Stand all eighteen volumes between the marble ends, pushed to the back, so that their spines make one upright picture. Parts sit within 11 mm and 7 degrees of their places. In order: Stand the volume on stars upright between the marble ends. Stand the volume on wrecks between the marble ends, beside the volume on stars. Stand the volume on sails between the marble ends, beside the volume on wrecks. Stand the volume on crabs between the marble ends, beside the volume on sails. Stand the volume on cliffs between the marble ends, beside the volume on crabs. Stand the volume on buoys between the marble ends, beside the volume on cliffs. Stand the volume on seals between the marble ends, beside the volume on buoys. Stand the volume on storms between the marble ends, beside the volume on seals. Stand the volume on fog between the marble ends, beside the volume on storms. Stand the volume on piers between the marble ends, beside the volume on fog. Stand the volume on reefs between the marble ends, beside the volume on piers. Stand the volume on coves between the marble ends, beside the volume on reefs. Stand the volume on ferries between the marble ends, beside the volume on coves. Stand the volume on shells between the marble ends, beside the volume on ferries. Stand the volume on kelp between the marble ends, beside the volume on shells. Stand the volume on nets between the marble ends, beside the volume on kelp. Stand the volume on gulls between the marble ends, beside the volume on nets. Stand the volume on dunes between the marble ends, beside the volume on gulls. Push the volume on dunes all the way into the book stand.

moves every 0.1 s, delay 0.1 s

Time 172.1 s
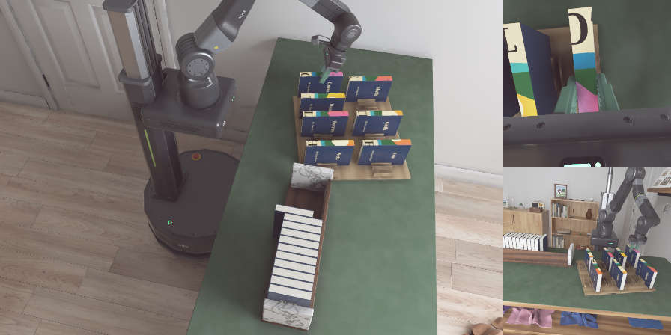C553 R564785577472596500499500600024e516659577

R496448489500501495500
R492454478499501492500
R488461468499501489500
R485473459499502486500
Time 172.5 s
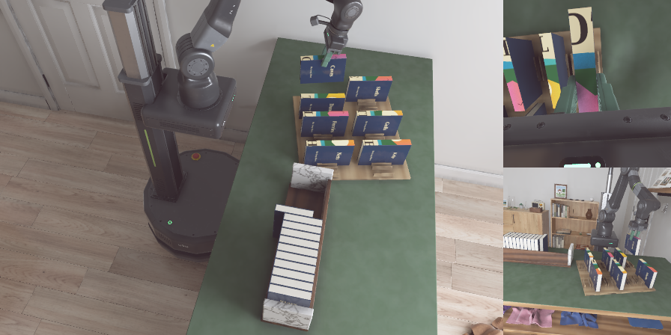C553 R563761572479598499501501600024e500648572

R483482453498502484500
R483486451498502483500
R483487451498502483500
R482487450498502483500
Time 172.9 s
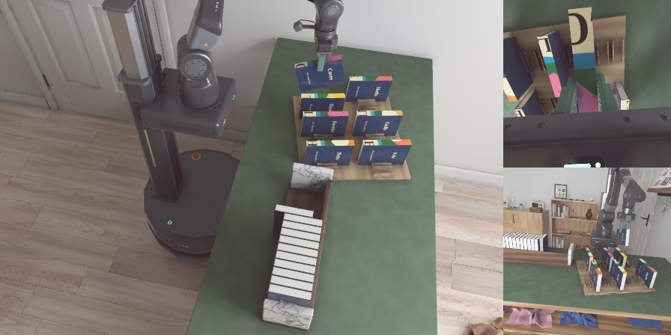C553 R556752553502600498504502600024e480640563

R482487450498502483500
R483487451497502483500
R483487451497502483500
R483486451498503482500
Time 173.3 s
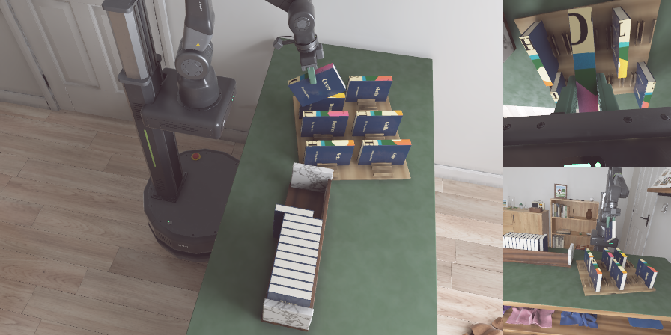C553 R549747532527596494507504600024e462636559

R483486450498503482500
R483488450498502483500
R483491449498502484500
R483496449498503485500
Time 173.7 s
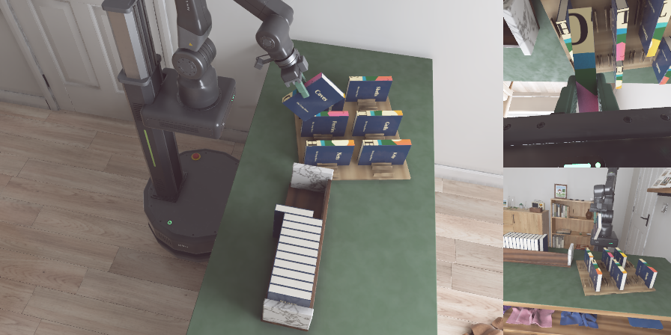C553 R541742511551586491511504599024e452636561

R482501451498503485500
R482505452498502486500
R482509451498501487500
R483514452498502487500
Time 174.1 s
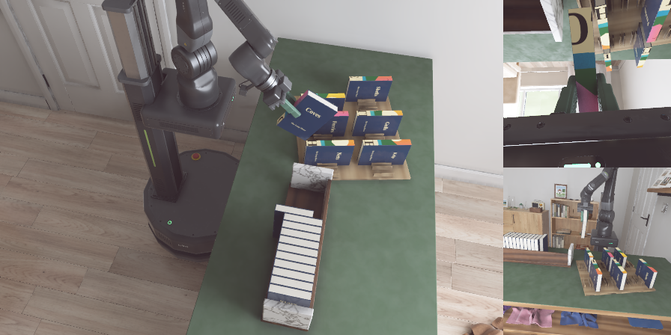C553 R533742490568572487516503599024e456636556

R483518454498502488500
R483521456498501489500
R483525458498501490500
R484528460498502490500
